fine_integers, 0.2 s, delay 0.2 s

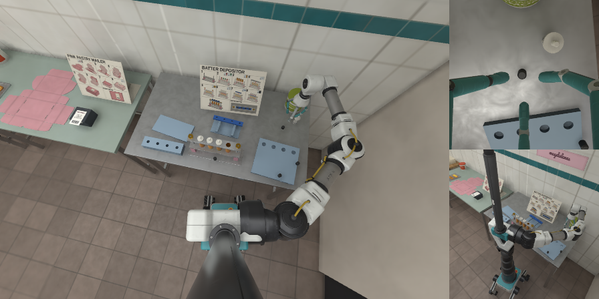R 638 -426 133, 0 1 -100, -85 -53 0, 48, tips 0 -31 199, 26 15 199, -26 15 199. Base. Head 0 69. Camera 37 -11 1097, 36 1 -93, 0 -100 -1
63797,-42608,13297,-27431,15207,128,4827,0,-3087,19901,2631,1515,19938,-2633,1514,19926,0,0,0,0,11976

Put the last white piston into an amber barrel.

66827,-49681,11846,-28765,12582,5,4826,0,-3095,19899,2612,1496,19935,-2616,1533,19918,-1,-1,1,0,11974
